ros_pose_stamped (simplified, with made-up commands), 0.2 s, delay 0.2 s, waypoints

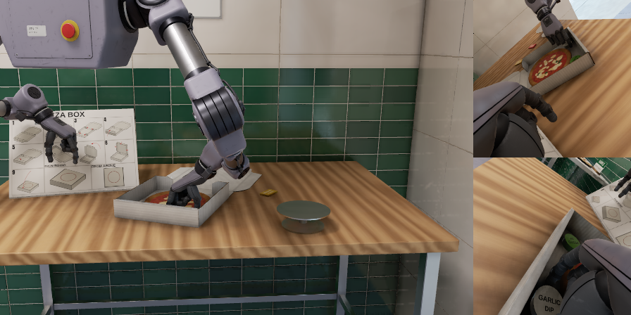R 128 -238 19, 0 0 -100, 4 100 0, 30, tips 15 15 124, 23 77 126, 5 44 74, -11 40 66, -27 37 59. L 225 211 132, 0 0 -100, -14 99 0, 49, tips 14 -3 124, 24 -90 126, 5 -43 74, -11 -40 66, -27 -38 59. Base. Camera -1065 -681 506, 94 23 -24, 24 -97 0
right_pose: {position: {x: 0.1284, y: -0.2377, z: 0.0190}, orientation: {x: -0.019, y: -1.000, z: 0.001, w: 0.001}}
right_gripper: {position: 0.0301}
right_thumb: {thumb_x: 0.0152, thumb_y: 0.0154, thumb_z: 0.1244}
right_index: {index_x: 0.0232, index_y: 0.0773, index_z: 0.1255}
right_middle: {middle_x: 0.0050, middle_y: 0.0437, middle_z: 0.0741}
right_ring: {ring_x: -0.0113, ring_y: 0.0397, ring_z: 0.0658}
right_little: {little_x: -0.0270, little_y: 0.0373, little_z: 0.0593}
left_pose: {position: {x: 0.2249, y: 0.2111, z: 0.1321}, orientation: {x: -0.070, y: 0.998, z: 0.000, w: 0.002}}
left_gripper: {position: 0.0486}
left_thumb: {thumb_x: 0.0144, thumb_y: -0.0030, thumb_z: 0.1245}
left_index: {index_x: 0.0244, index_y: -0.0898, index_z: 0.1255}
left_middle: {middle_x: 0.0050, middle_y: -0.0435, middle_z: 0.0740}
left_ring: {ring_x: -0.0113, ring_y: -0.0400, ring_z: 0.0658}
left_little: {little_x: -0.0271, little_y: -0.0377, little_z: 0.0594}
base: {forward: 0.0000, left: 0.0000, turn_left: 0.000}

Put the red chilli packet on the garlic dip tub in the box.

right_pose: {position: {x: 0.1315, y: -0.2400, z: 0.0572}, orientation: {x: -0.019, y: -1.000, z: 0.001, w: 0.001}}
right_gripper: {position: 0.0320}
right_thumb: {thumb_x: 0.0152, thumb_y: 0.0134, thumb_z: 0.1244}
right_index: {index_x: 0.0232, index_y: 0.0793, index_z: 0.1256}
right_middle: {middle_x: 0.0050, middle_y: 0.0438, middle_z: 0.0742}
right_ring: {ring_x: -0.0115, ring_y: 0.0397, ring_z: 0.0659}
right_little: {little_x: -0.0270, little_y: 0.0373, little_z: 0.0596}
left_pose: {position: {x: 0.2249, y: 0.2110, z: 0.1321}, orientation: {x: -0.070, y: 0.998, z: 0.000, w: 0.002}}
left_gripper: {position: 0.0474}
left_thumb: {thumb_x: 0.0147, thumb_y: -0.0039, thumb_z: 0.1239}
left_index: {index_x: 0.0242, index_y: -0.0899, index_z: 0.1253}
left_middle: {middle_x: 0.0050, middle_y: -0.0434, middle_z: 0.0737}
left_ring: {ring_x: -0.0113, ring_y: -0.0393, ring_z: 0.0662}
left_little: {little_x: -0.0269, little_y: -0.0382, little_z: 0.0592}
base: {forward: 0.0001, left: -0.0006, turn_left: 0.000}
